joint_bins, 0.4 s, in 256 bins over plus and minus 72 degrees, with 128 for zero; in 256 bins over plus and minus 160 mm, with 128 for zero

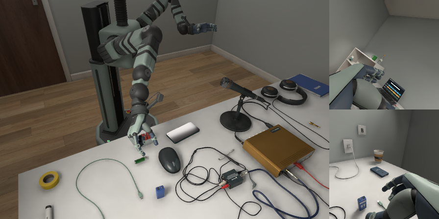R joints 119 9 -70 92 -16 9 106, 456 -697 137, 64 -31 -71, -36 -93 8, 34, tips 13 7 105, 13 71 105, 6 37 63, -9 34 55. L joints 144 38 11 130 -59 40 -4, 523 102 296, 41 -91 8, -88 -42 -23, 81, tips 13 10 103, 18 -89 104, 3 -89 105, -11 -90 102. Torso joints 551. Camera 636 -1142 667, -22 76 -61, 96 28 1

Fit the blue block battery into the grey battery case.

114 134 141 108 152 106 161 107 128 128 128 128 128 128 128 128 128 128 128 128 128 128 128 128 128 128 128 255 128 128 128 128 128 128 128 128 128 128 128 128 128
